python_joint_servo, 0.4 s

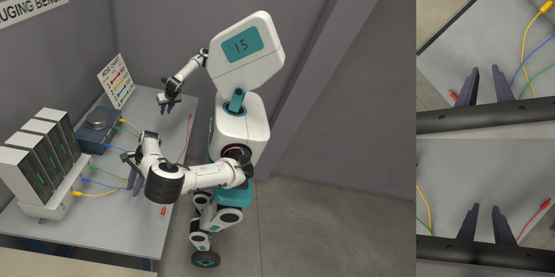R joints 110 61 -113 130 -102 92 -54, 392 -320 124, 18 -30 -94, -86 -51 0, 29. L joints 121 37 -126 121 -93 77 -49, 428 227 120, 21 27 -94, 79 -61 1, 29. Torso joints 380. Base. Camera 239 716 946, -9 -72 -69, -98 -4 18
right.servo_j([1.926, 1.071, -1.966, 2.261, -1.780, 1.613, -0.942])
right.gripper.move(0.029)
left.servo_j([2.115, 0.642, -2.200, 2.118, -1.614, 1.338, -0.849])
left.gripper.move(0.029)
torso.move(0.380)
base.move(0.000, 0.000, 0.000)

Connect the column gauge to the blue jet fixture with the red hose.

right.servo_j([1.951, 1.402, -1.986, 2.392, -1.822, 1.741, -0.865])
left.servo_j([2.131, 0.684, -2.208, 2.262, -1.563, 1.410, -0.507])
